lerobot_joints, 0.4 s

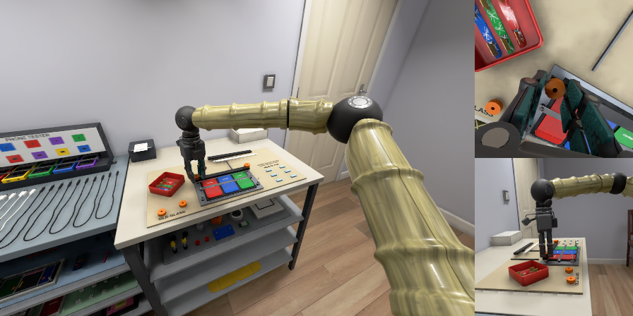R joints 113 14 76 90 -67 -83 -141, 729 133 65, 0 0 -100, 54 -84 0, 32. Torso joints 401. Camera 141 -5 475, 87 -4 -50, -5 -100 0
{"j1.pos": 113.1, "j2.pos": 13.8, "j3.pos": 76.4, "j4.pos": 89.6, "j5.pos": -67.4, "j6.pos": -82.9, "j7.pos": -141.4, "grip.pos": 29, "t1.pos": 400.7}

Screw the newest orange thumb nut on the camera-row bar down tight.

{"j1.pos": 113.0, "j2.pos": 13.4, "j3.pos": 76.3, "j4.pos": 88.8, "j5.pos": -67.4, "j6.pos": -82.8, "j7.pos": -141.7, "grip.pos": 29, "t1.pos": 400.7}
